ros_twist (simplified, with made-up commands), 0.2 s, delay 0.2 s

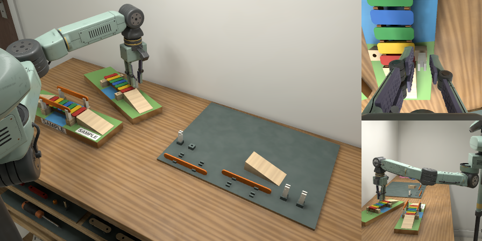R 830 112 86, 0 0 -100, 92 -38 0, 24. Base. Camera -32 -551 693, 71 38 -60, 49 -87 2

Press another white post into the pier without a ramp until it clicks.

twist: {linear: {x: -0.001, y: -0.005, z: 0.084}, angular: {x: 0.00, y: 0.00, z: 0.00}}
gripper: {position: 0.024}
cmd_vel: {linear: {x: 0.000, y: 0.000}, angular: {z: 0.00}}
